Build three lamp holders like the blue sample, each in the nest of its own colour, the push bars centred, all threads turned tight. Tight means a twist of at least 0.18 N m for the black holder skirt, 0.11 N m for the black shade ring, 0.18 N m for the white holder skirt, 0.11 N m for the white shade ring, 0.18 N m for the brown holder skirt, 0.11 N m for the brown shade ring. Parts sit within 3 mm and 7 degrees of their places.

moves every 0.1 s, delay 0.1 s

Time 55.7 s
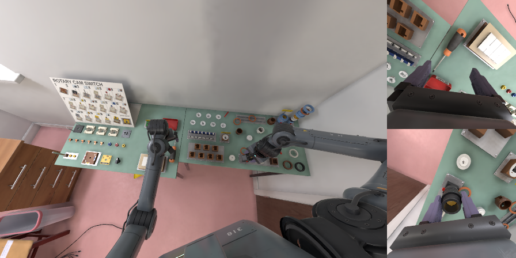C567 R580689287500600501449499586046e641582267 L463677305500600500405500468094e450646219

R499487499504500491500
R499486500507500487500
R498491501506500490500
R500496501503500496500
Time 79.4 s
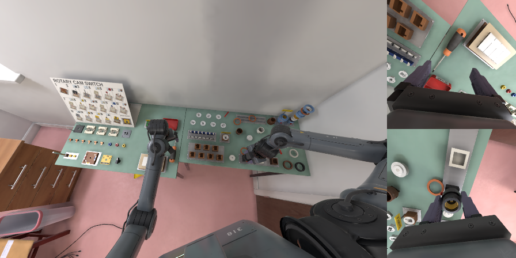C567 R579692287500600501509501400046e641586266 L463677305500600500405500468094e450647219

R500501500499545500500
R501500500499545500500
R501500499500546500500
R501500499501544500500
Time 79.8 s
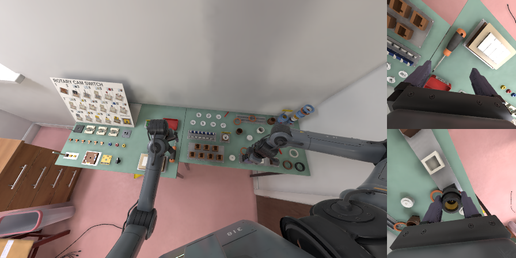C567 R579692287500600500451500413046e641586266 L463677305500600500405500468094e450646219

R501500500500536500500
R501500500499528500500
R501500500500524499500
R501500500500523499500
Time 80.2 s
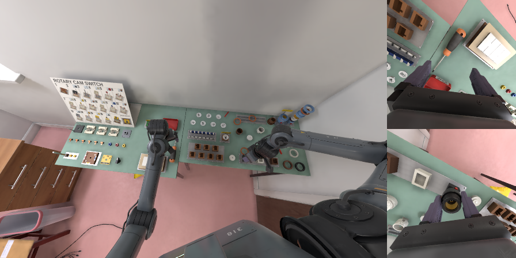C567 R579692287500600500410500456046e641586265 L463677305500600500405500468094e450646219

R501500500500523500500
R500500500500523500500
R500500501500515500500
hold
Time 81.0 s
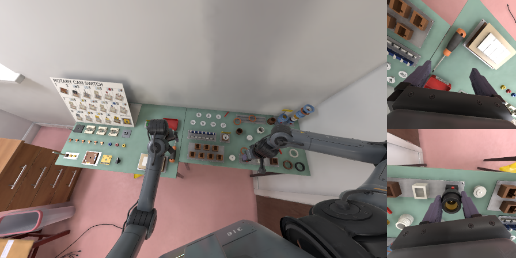C567 R577695286500600500401500487045e639589265 L461680304500600500406500467094e448649218

R501500500500516499500
R500500500500513499500
hold
hold
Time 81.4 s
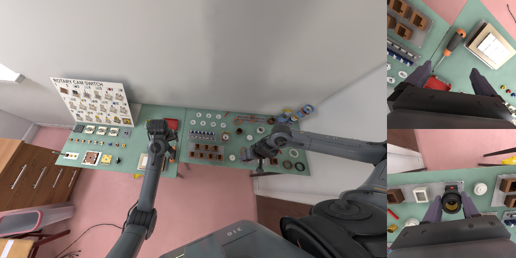C567 R577695285500600500400500501046e638590265 L461680303500600500406500467094e448649218

R501500501500502500511
hold
hold
hold
hold
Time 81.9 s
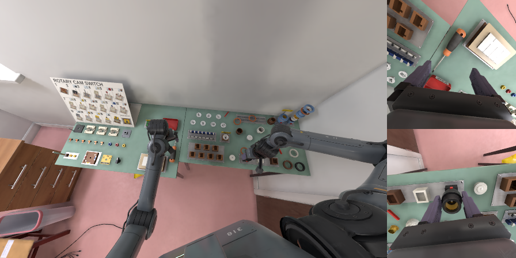C567 R577695286500600500400500502057e639590265 L461680304500600500406500467094e448649218

hold
hold
hold
R500489500500500500508
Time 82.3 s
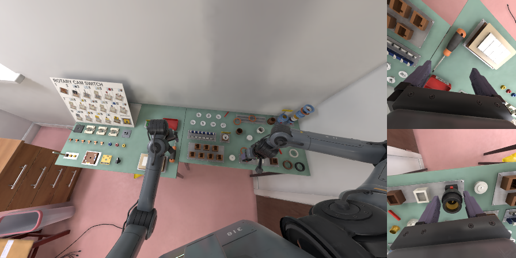C567 R577695286500600500400500503057e638590265 L461680304500600500406500467094e448649218

R500478500
R501475501501495500500
R500478502501489500500
R500486504500477500500
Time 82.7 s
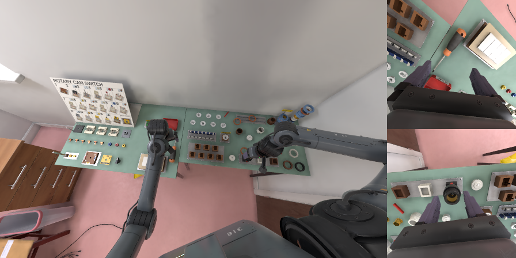C567 R580683287500600501400500495064e642581265 L463677305500600500405500468094e450646219

R500495506501466500500
R501500508501457501500
R501500509501451501500
R500500509501448501500
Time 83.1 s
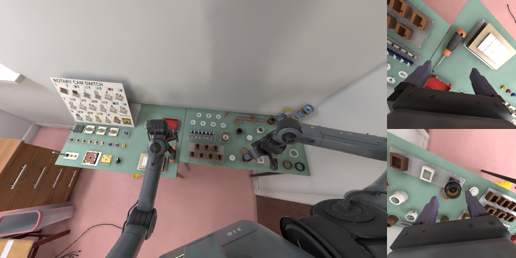C567 R577684289498600502422500437065e640582264 L461680303500600500406500467094e448649218

R500500508501447501500
R500500508501447502500
R500500509501448502500
R500500508500448501500
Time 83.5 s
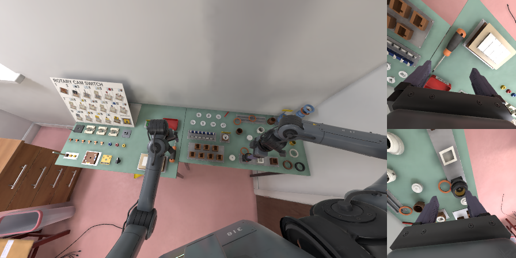C567 R577684293495600500491500400065e640581265 L461680304500600500406500467094e448649218

R500500508499448501500
R501500508499448501500
R502499508499448501500
R501500507499449501500e495506508
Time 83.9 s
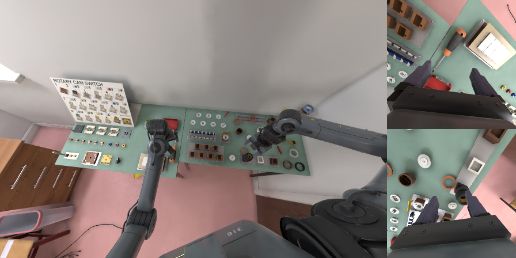C567 R578684296495600494565499424065e639585267 L461680304500600500406500467094e448649218

R501501507499452501500e494508508
R502504506499461500500e494510507
R502510503499472500500
R500522502500485500500
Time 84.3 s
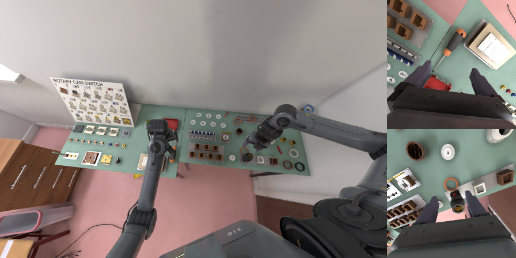C567 R581683300499600491596499473065e639586270 L463677305500600500405500468094e450647219

R500532501500495500500
R500533499
R500527500
R500515500
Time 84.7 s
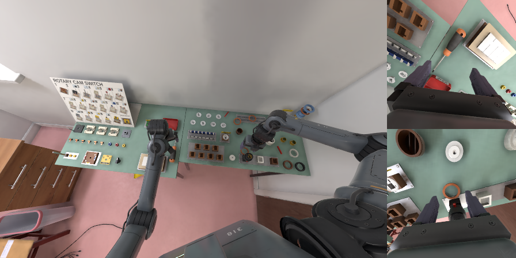C567 R578698299499600491598499478065e634594270 L461679303500600500406500467094e448649218

R500505500
hold
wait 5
R500499501
hold
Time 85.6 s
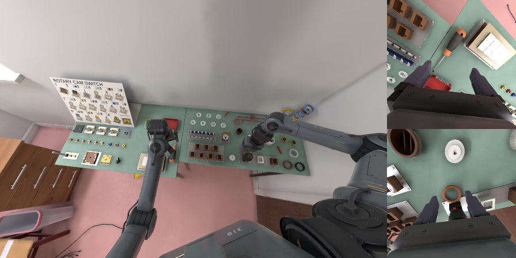C567 R578700299499600491597499478065e633596270 L461679304500600500406500467094e448649218

R500500501
hold
hold
R500507501
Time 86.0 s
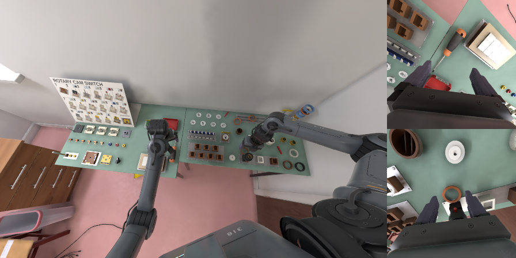C567 R578700299499600491597499478065e633596270 L461679304500600500406500467094e448649218

R500514501
R500517501500499500500
R499514501
R500508500
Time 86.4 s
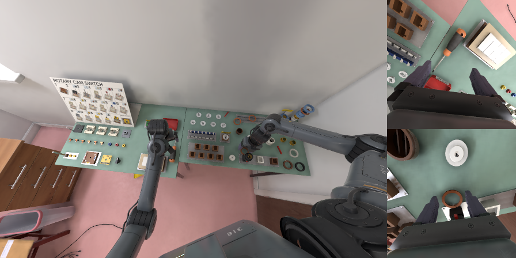C567 R578707300499600491598499479065e631600271 L461679304500600500406500467094e448649218

hold
hold
hold
R500500500500500500479
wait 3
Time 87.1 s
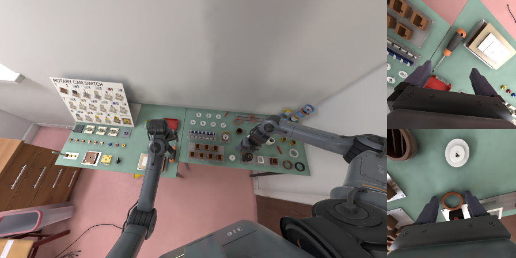C567 R578707300499600491598499479065e631600271 L461679304500600500406500467094e448649218

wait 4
R500500500500500500490
hold
hold
R500498505
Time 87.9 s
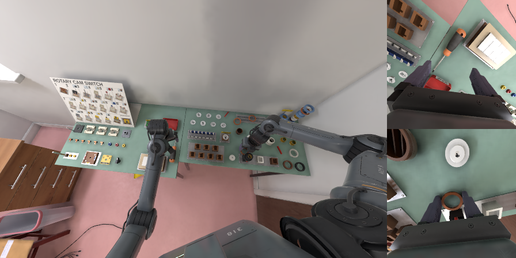C567 R578707300499600491598499479050e631600271 L461679304500600500406500467094e448649218

R501496509
R501495512
R501494511
R501488507
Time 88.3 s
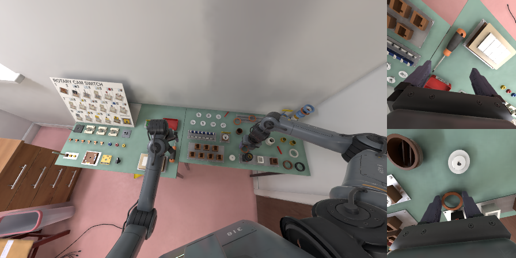C567 R581702305499600491598499478050e633598272 L463677305500600500405500468094e450646219

R500480502
R500469500
R500462499
R500465498499498500500
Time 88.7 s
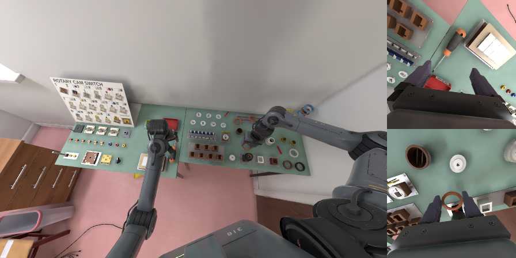C567 R579692305499600491598499478050e633594272 L461679304500600500406500467094e448649218

R499473494498495500500
R497483486497488500500
R496490477495480501500
R495495470494474501500e499496503
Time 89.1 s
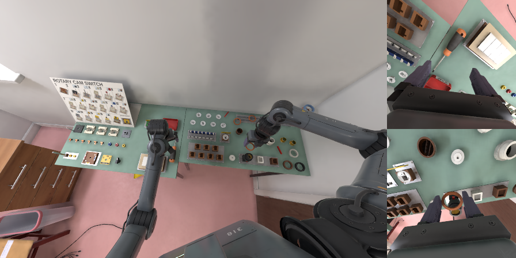C567 R581682301500599488600499491050e637588272 L463677305500600500405500468094e450646219

R495497469494472500500e496495508
R497501477495479500500e495498508
R498505486496487500500e496501506
R499505493e497501504
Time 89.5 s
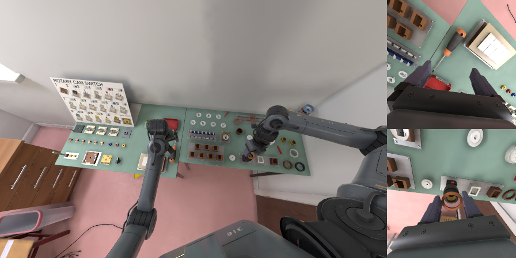C567 R576684288506598480596500529050e633589274 L461680303500600500406500467094e448649218

hold
R500500500500500500500
hold
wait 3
R500504501
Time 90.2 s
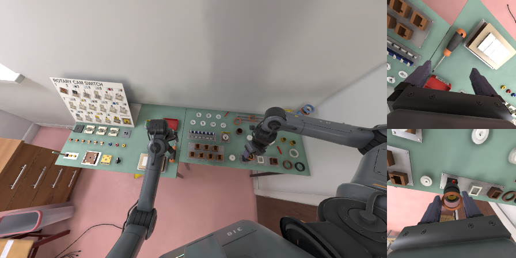C567 R576685288506598480595500530050e633589275 L461679304500600500406500467094e448649218

R500507502
R500506501
R500504500
R501502499
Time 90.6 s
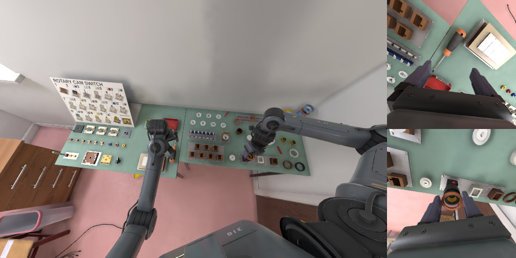C567 R576687288506598480595500530050e632591275 L461679304500600500406500467094e448649218

R501501497
R501501498
R500502499501500500500
R500501500504500501500
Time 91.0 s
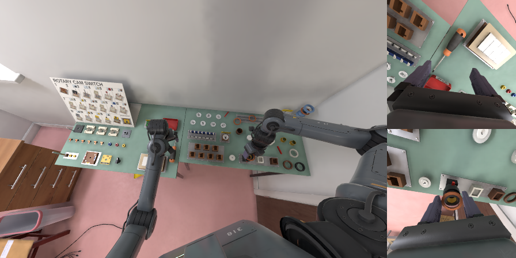C567 R579685289506598480596500529050e635588275 L463677305500600500405500468094e450646219

R500501500507500502500
R500502499509500503500
R500502500509500503500
R500501500508500503500
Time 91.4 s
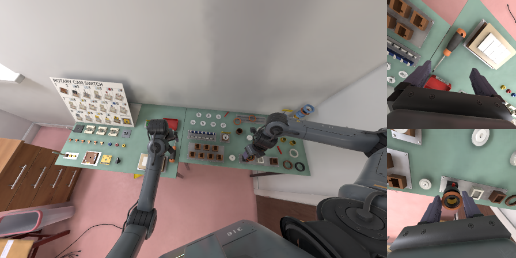C567 R579686288503599489596500529050e638585272 L463677305500600500405500468094e450646219

R500501501508500503500
hold
R500500500502500500500
hold
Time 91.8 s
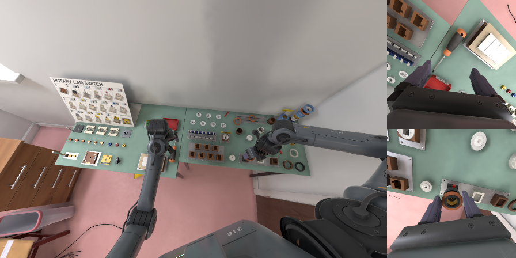C567 R576689288500600500595500530050e638584268 L461680303500600500406500467094e448649218

hold
R500503500
R500507501
R500508501
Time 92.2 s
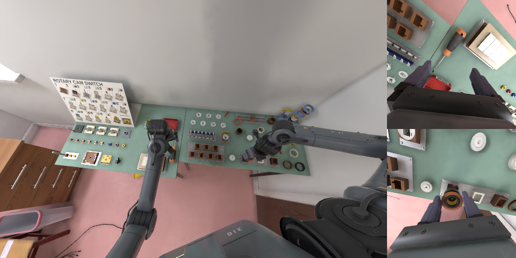C567 R576689288500600501595500530050e638584268 L461679304500600500406500467094e448649218

R500507500
R500504500
hold
hold
